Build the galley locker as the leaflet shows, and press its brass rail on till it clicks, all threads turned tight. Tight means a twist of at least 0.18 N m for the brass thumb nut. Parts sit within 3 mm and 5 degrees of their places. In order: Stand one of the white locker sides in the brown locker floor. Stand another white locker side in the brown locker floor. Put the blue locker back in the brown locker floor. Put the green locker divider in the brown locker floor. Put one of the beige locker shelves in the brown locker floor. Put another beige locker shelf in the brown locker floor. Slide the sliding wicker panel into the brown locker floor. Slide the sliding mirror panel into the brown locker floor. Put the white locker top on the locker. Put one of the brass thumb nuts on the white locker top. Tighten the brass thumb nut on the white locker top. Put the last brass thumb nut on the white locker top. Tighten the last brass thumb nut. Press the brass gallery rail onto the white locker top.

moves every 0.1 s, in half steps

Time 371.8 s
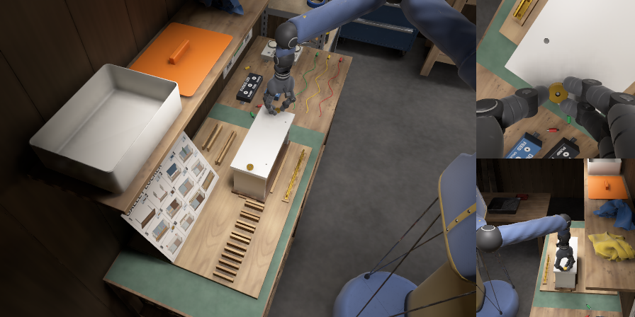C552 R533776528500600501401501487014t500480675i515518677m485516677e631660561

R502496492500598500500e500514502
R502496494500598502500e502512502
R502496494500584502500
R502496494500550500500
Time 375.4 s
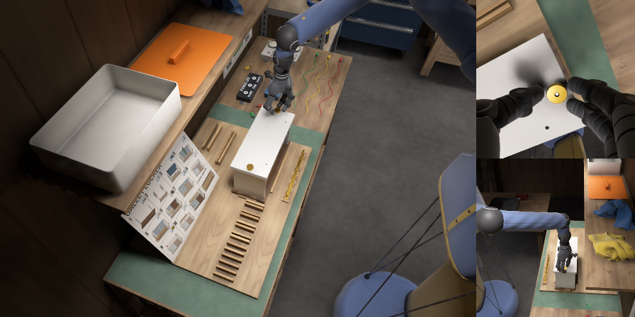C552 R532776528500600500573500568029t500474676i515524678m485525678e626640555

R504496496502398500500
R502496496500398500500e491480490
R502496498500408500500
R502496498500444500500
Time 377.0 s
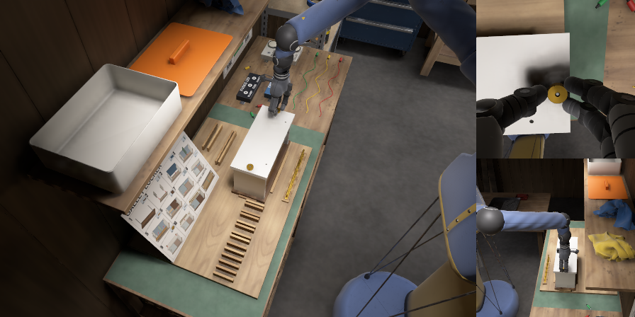C552 R532776527501600500556499583019t500478676i515520677m485520678e625641555

R500498498500602500500t500512495i500489497m500490497
R500498498500602500500t500516493i500487496m500487495e502524506
R502496498500602500500t500515494
R502496498502602500500t500515494m500488496
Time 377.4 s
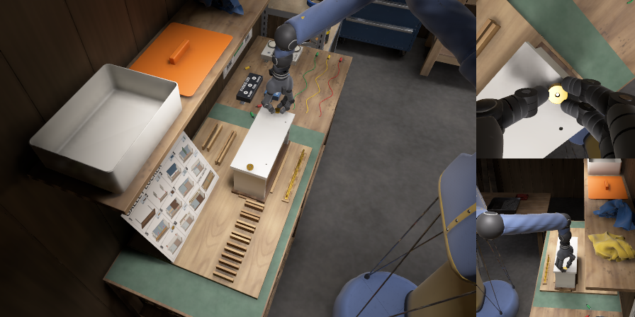C552 R532776528501600500597499524014t500480675i515517677m485518677e626646556

R502496498502602500500e502522506
R502496498500602502500
R502496498500602502500e502518504
R502496498500602500500
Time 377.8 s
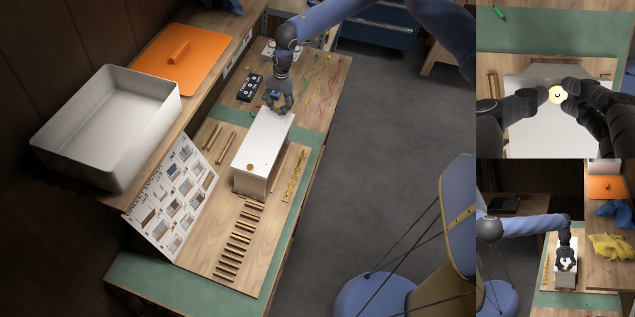C552 R532776528500600501588500452014t500480675i515516677m485518677e628649558

R502496498500602500500
R502496498500600500500e502520504
R504496496500596500500e502506502
R502496496500594500500e498502500
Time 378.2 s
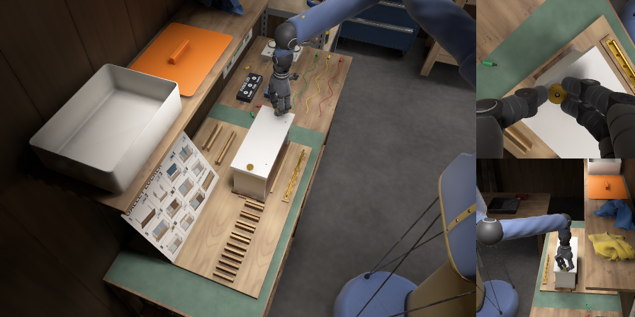C552 R533776529501600500535500406014t500480675i515516677m485518677e629652559

R502496496500598500500
R504496496502600500500e500514502
R502496496502602502500
R502496496500602502500
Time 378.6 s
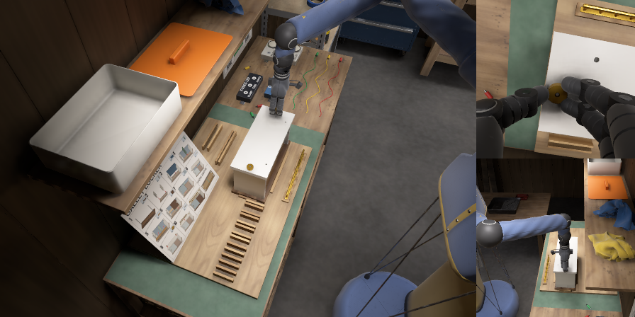C552 R533776528501600501464501407014t500480675i515516677m485517677e629654559

R504496496500602502500e504518504
R502496496500600500500
R502496496500600500500
R502496496500598502500e502516502
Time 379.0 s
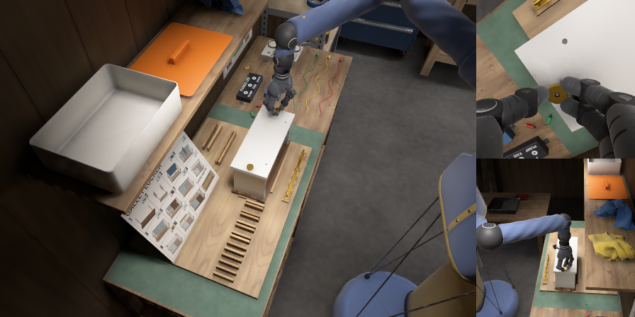C552 R533776528501600501411501455014t500480675i515516677m485517678e630657560

R502496496500598502500
R502496496500598500500e500514502
R502496496500598500500
R500496496500596502500e502512502
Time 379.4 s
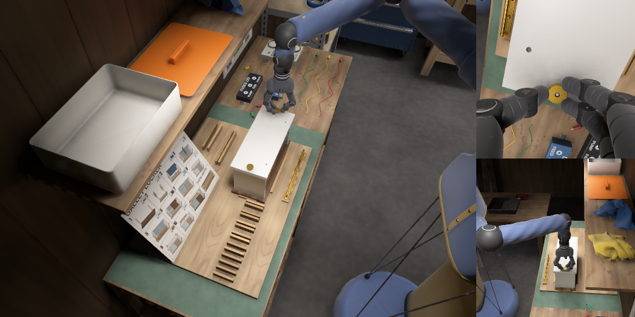C552 R533776528501600501403501523014t500480675i515516677m485517678e630660560

R502496496500582502500
R502496496500548500500
hold
Rt500514494m500490496
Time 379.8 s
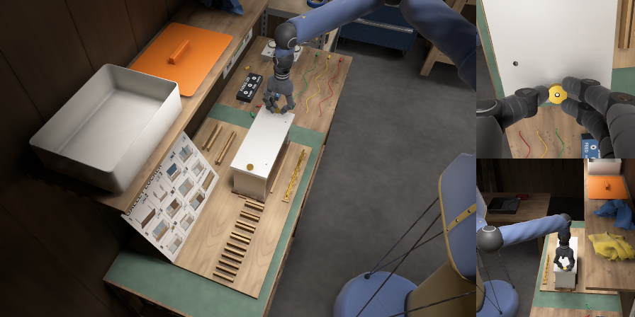C552 R533776528501600501414501551014t500480675i515516677m485518678e630661560

Rt500510497i500493498m500493498
Rt500506498i500496499m500496499
R502496498500496500500t500501500i500499500m500499500e496494498
R502496498500492500500t500499500i500501500m500501500e494482496
R502496498500488500500t500498500i500502500m500502500e494482496
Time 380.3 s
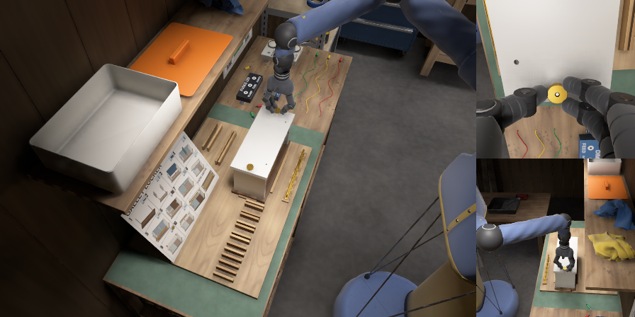C552 R533776528501600500412501547018t500478676i515518678m485519678e630659560

R502496498500472500500t500497499i500503499m500503499
R502496498500440500500i500503499m500503499e498486498
R502496500500414500500m500503500
R502496498500404500500i500503500m500503500
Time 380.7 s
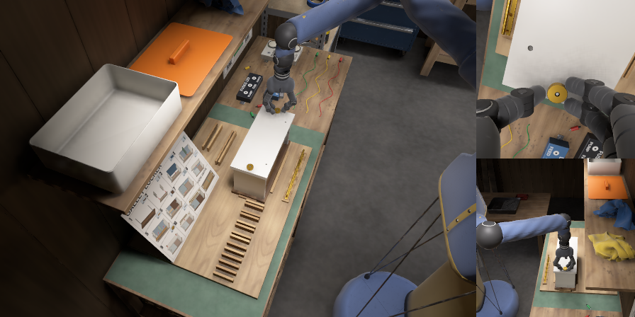C552 R533776528501600500400501502024t500476675i515521677m485522678e630655560

R500496498500402500500t500499501i500503501e496494498
R500496498500402500500i500503501m500502500
R502496498500402500500t500499501e494488496
R502498498500404500500
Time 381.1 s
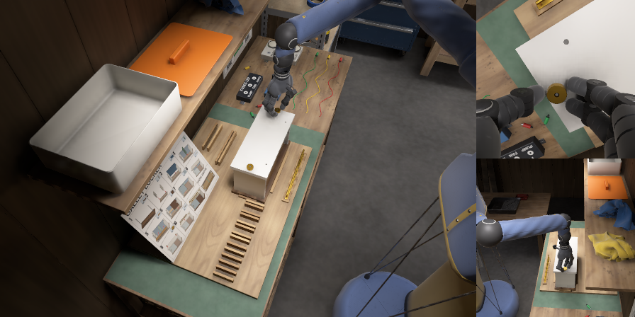C552 R533776528501600500423501437027t500474676i515524678m485525678e629653559

R500496498500408500500t500499500
R500496498502410500500
R500496498502406500500
R500496498500402500500
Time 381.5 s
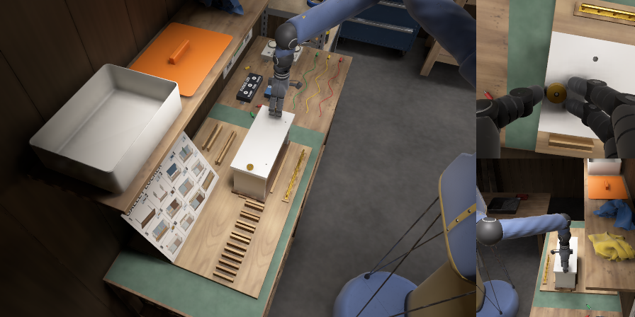C552 R533776528501600501480501402028t500474676i515524678m485525678e629651559

R500496498500402500500e494490496
R500496498500400500500
R500496496500398500500e488482491
R502498496500396500500
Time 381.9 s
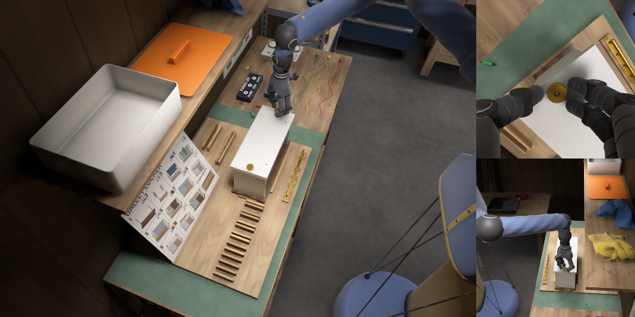C552 R532776528501600500550500414028t500474676i515524678m485525678e628648558

R502496496502398500500
R502496496502398500500e492486494
R500496496500398500500
R500496496500398500500e490482492
